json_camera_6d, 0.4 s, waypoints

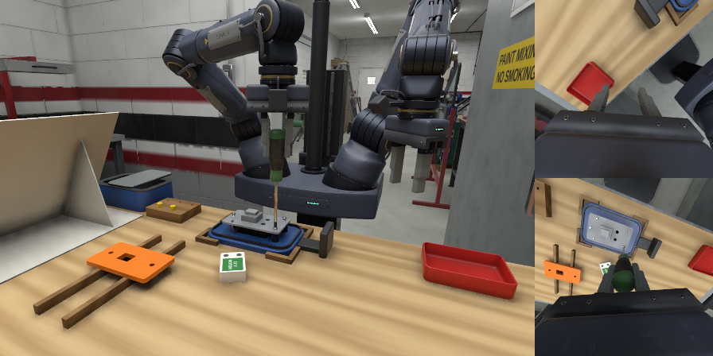R 18 -52 579, -1 96 27, 100 1 -1, 29. L 267 6 579, -1 96 28, -27 -27 92, 52. Base. Camera 1198, 1 -96 -28
{"right": {"position": [0.018, -0.052, 0.579], "rotation": [0.014, -0.272, 0.962, 1.000, 0.011, -0.012], "gripper": 0.029}, "left": {"position": [0.267, 0.006, 0.579], "rotation": [-0.962, 0.067, -0.266, -0.275, -0.270, 0.923], "gripper": 0.052}, "base": [0.000, 0.000, 0.000]}

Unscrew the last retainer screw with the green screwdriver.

{"right": {"position": [0.017, -0.060, 0.576], "rotation": [0.414, -0.244, 0.877, 0.910, 0.122, -0.396], "gripper": 0.000}, "left": {"position": [0.267, 0.007, 0.579], "rotation": [-0.962, 0.067, -0.266, -0.275, -0.270, 0.923], "gripper": 0.052}, "base": [0.000, 0.000, 0.000]}
